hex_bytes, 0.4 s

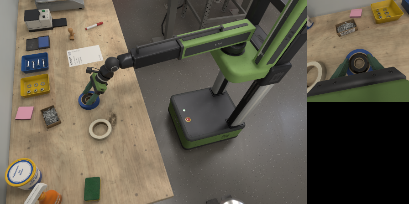R -299 1016 696, -57 78 -24, -39 0 92, 68. Camera 1058, 5 83 56, 100 -6 0

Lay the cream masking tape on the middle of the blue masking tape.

83273A79E81B8A37CE797
